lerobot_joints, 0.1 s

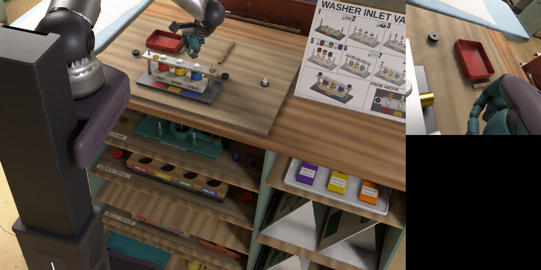R joints -11 77 -50 89 -70 -68 54, 582 -106 950, 0 0 -100, 78 63 0, 0, tips 17 39 107, 19 52 108, 6 43 74, -9 41 66, -21 39 59. Torso joints 882. Base. Camera -699 -502 1856, 71 19 -68, 29 -96 3
{"j1.pos": -10.6, "j2.pos": 76.8, "j3.pos": -49.7, "j4.pos": 88.8, "j5.pos": -69.6, "j6.pos": -68.3, "j7.pos": 53.7, "grip.pos": 0, "thumb_x.pos": 17.2, "thumb_y.pos": 39.2, "thumb_z.pos": 106.8, "index_x.pos": 19.1, "index_y.pos": 51.6, "index_z.pos": 108.1, "middle_x.pos": 6.3, "middle_y.pos": 43.3, "middle_z.pos": 73.8, "ring_x.pos": -9.5, "ring_y.pos": 40.6, "ring_z.pos": 66.3, "little_x.pos": -21.2, "little_y.pos": 38.7, "little_z.pos": 59.1, "t1.pos": 881.7, "forward.pos": 0.0, "left.pos": 0.0, "turn_left.pos": 0.0}

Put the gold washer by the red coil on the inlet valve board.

{"j1.pos": -10.7, "j2.pos": 76.6, "j3.pos": -49.7, "j4.pos": 89.2, "j5.pos": -69.4, "j6.pos": -68.2, "j7.pos": 53.4, "grip.pos": 0, "thumb_x.pos": 17.6, "thumb_y.pos": 40.6, "thumb_z.pos": 105.3, "index_x.pos": 19.6, "index_y.pos": 49.6, "index_z.pos": 106.6, "middle_x.pos": 6.3, "middle_y.pos": 43.3, "middle_z.pos": 72.4, "ring_x.pos": -9.5, "ring_y.pos": 40.6, "ring_z.pos": 64.4, "little_x.pos": -21.2, "little_y.pos": 39.7, "little_z.pos": 58.1, "t1.pos": 881.6, "forward.pos": -0.1, "left.pos": 0.0, "turn_left.pos": 0.0}
